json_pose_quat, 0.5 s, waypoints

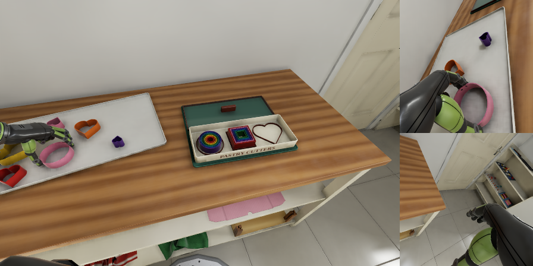R 328 -482 271, 1 0 -100, 87 -49 1, 96, tips 15 -12 123, 21 106 124, 4 106 125, -13 107 122, -28 104 102. L 361 535 32, -1 0 -100, -91 42 1, 81, tips 15 1 125, 24 -95 126, 7 -95 125, -10 -40 63, -21 -39 58. Base. Head 10 48. Camera 97 14 517, 66 11 -75, 17 -98 0
{"right": {"position": [0.328, -0.482, 0.271], "rotation": [0.003, 0.862, 0.507, 0.004], "gripper": 0.096, "thumb": [0.015, -0.012, 0.123], "index": [0.021, 0.106, 0.124], "middle": [0.004, 0.106, 0.125], "ring": [-0.013, 0.107, 0.122], "little": [-0.028, 0.104, 0.102]}, "left": {"position": [0.361, 0.535, 0.032], "rotation": [0.002, 0.539, -0.843, -0.003], "gripper": 0.081, "thumb": [0.015, 0.001, 0.125], "index": [0.024, -0.095, 0.126], "middle": [0.007, -0.095, 0.125], "ring": [-0.010, -0.040, 0.063], "little": [-0.021, -0.039, 0.058]}, "base": [0.000, 0.000, 0.000], "head": [0.174, 0.842]}

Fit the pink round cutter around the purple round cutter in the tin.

{"left": {"position": [0.361, 0.535, 0.067], "rotation": [0.002, 0.539, -0.842, -0.003], "gripper": 0.066, "thumb": [0.015, -0.011, 0.126], "index": [0.023, -0.089, 0.127], "middle": [0.007, -0.087, 0.125], "ring": [-0.010, -0.041, 0.058], "little": [-0.021, -0.039, 0.053]}}
